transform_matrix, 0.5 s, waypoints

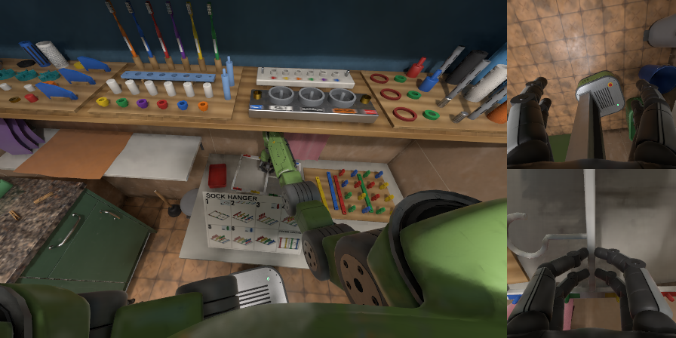R 607 -201 909, 0 0 -100, 39 92 0, 6, tips 18 -10 146, 18 11 145, -18 11 145, -18 -10 145. L 84 440 871, 0 0 -100, 91 -42 0, 126, tips 18 74 147, 18 -74 147, -18 -74 147, -18 74 147. Base. Head -12 54. Camera 104 -14 1649, 57 -12 -81, -20 -98 0
right matrix: -0.923 0.385 0.004 0.607 0.385 0.923 0.000 -0.201 -0.004 0.001 -1.000 0.909; gripper: 0.006; thumb: 0.018 -0.010 0.146; index: 0.018 0.011 0.145; middle: -0.018 0.011 0.145; ring: -0.018 -0.010 0.145
left matrix: 0.422 0.906 0.003 0.084 0.906 -0.422 0.000 0.440 0.001 0.003 -1.000 0.871; gripper: 0.126; thumb: 0.018 0.074 0.147; index: 0.018 -0.074 0.147; middle: -0.018 -0.074 0.147; ring: -0.018 0.074 0.147
base: 0.000 0.000 0.000
head: -0.202 0.949

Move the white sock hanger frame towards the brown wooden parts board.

right matrix: -0.922 0.385 -0.033 0.607 0.385 0.923 0.015 -0.201 0.036 0.002 -0.999 0.928; gripper: 0.000; thumb: 0.018 0.013 0.133; index: 0.018 -0.021 0.126; middle: -0.018 -0.021 0.126; ring: -0.018 0.021 0.127
left matrix: 0.422 0.907 0.003 0.084 0.907 -0.422 -0.001 0.440 0.000 0.003 -1.000 0.871
